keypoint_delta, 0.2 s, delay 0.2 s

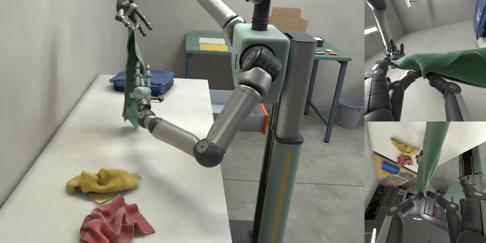R -203 308 1654, 33 66 -67, 75 25 61, 0, tips 0 -10 143, 23 78 145, 0 8 146, -23 82 144. L -172 514 1575, -25 -42 87, -34 88 33, 0, tips 0 8 146, 23 -77 146, 0 -10 147, -23 -84 143. Base. Camera 1625, 2 41 91, 100 -5 0

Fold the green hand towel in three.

R512502503459502493457499480t500524486i500500500m500462474r500500500 L494468454482529503489531512t500472482i500500500m500539473r500494496 B500500500
